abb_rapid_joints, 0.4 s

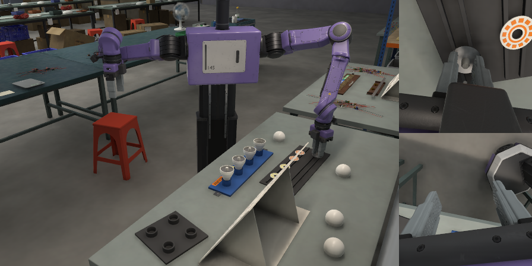R joints 119 111 83 126 -28 -146 -2, 310 -470 328, 0 0 -100, -97 24 0, 75. L joints 127 60 3 113 -81 -41 -17, 370 399 32, 0 0 -100, -92 -40 0, 23. Torso joints 835. Base. Camera 1653 -230 770, -90 7 -43, 8 100 -1
T_ROB_R: MoveAbsJ [118.9,111.5,82.6,126.2,-28.3,-145.9,-1.6], vmax, fine, tool0;
T_ROB_R: g_MoveTo 74.7;
T_ROB_L: MoveAbsJ [127.4,60.3,3.4,112.6,-80.6,-40.8,-17.1], vmax, fine, tool0;
T_ROB_L: g_MoveTo 23.1;
Set_torso [835.3];
Set_base [0.0,0.0,0.0];

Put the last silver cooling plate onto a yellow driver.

T_ROB_L: MoveAbsJ [128.9,60.4,2.6,113.2,-80.1,-41.5,-17.2], vmax, fine, tool0;
T_ROB_L: g_MoveTo 7.1;
